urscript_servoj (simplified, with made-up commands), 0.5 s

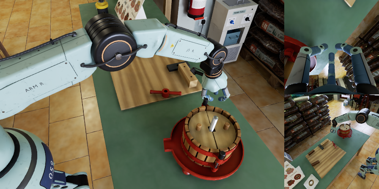R joints -9 67 47 -5 43 11, 743 106 850, 31 1 -95, 95 0 31, 23, tips 0 -20 146, 17 10 146, -17 9 146. Torso joints 302. Base. Camera 315 -359 1491, 17 65 -74, 96 -28 -3
servoj([-0.1525, 1.1687, 0.8121, -0.0808, 0.7434, 0.1958])
rq_move(213)
set_thumb([0.000, -0.020, 0.146])
set_index([0.017, 0.010, 0.146])
set_middle([-0.017, 0.009, 0.146])
set_torso([0.302])
set_base([0.000, 0.000, 0.0000])

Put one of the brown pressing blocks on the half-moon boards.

servoj([-0.1541, 1.1718, 0.8065, -0.0829, 0.7466, 0.1983])
rq_move(214)
set_base([0.001, 0.029, 0.0000])
